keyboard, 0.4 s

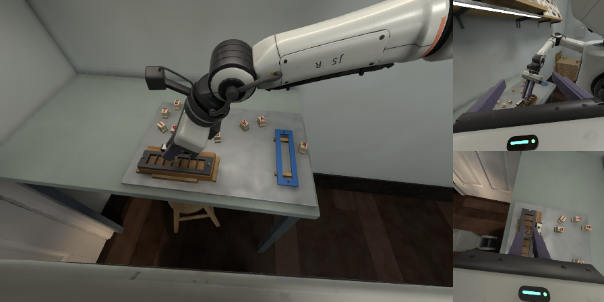R -133 348 259, -55 83 12, 12 -6 99, 21. L -280 95 125, 84 18 51, 52 -6 -85, 128. Base. Camera 442, 0 80 59, 100 0 0

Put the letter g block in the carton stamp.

R> f12 s1 x21
